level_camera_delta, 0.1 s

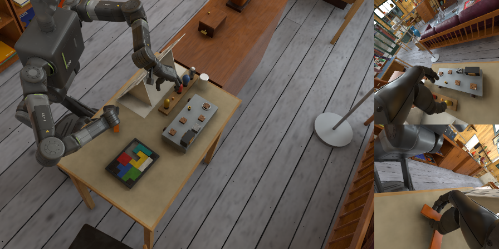R -248 1461 855, 0 100 4, -19 -4 98, 22, tips 15 27 124, 23 65 125, 7 65 125, -9 41 58, -21 39 53. L 35 1183 873, 0 100 0, -99 0 -14, 61, tips 15 -9 124, 24 -85 125, 6 -85 126, -10 -41 66, -21 -39 59. Base. Camera 1495, 9 86 50, 99 -10 0

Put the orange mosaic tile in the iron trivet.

R522474471500458500485t501513497i499495499m500495498r500500499l500501499 L500500500500500500501t500500500i500500500m500500500r500500500l500500500 B500500500
